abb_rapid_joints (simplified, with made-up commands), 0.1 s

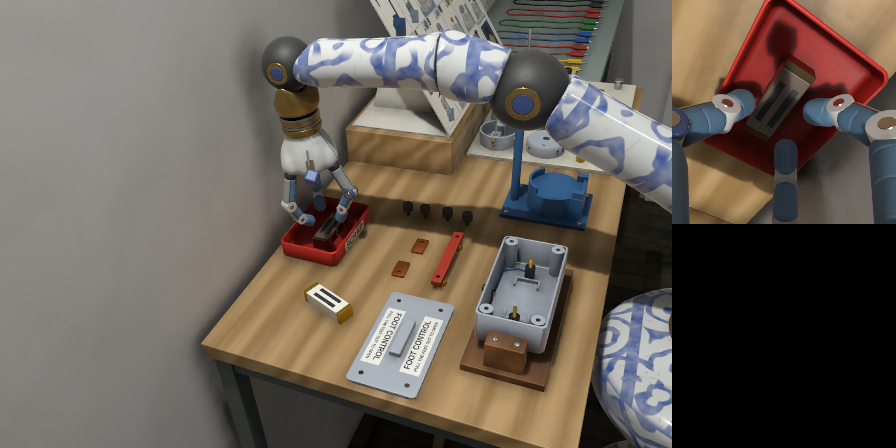R joints 0 55 5 39 -4 91 2, 661 19 53, -8 -1 -100, 100 2 -8, 36, tips 0 -31 146, 18 13 145, -21 14 144. Torso joints 415. Base. Camera 235 748 638, 39 -71 -59, -90 -42 -10
MoveAbsJ [-0.3,54.9,5.0,38.9,-4.3,91.0,2.0], v10, fine, tool0;
g_MoveTo 36.2;
Set_thumb [0.0,-31.0,146.5];
Set_index [18.3,13.4,144.6];
Set_middle [-20.5,13.5,144.5];
Set_torso [414.9];
Set_base [0.0,0.0,0.0];

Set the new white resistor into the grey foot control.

MoveAbsJ [-1.4,50.4,6.9,45.9,-5.3,87.9,-5.2], v300, fine, tool0;
g_MoveTo 44.7;
Set_thumb [0.0,-31.2,146.5];
Set_index [26.0,16.0,146.2];
Set_middle [-26.1,15.5,146.0];
Set_base [0.0,0.1,0.0];
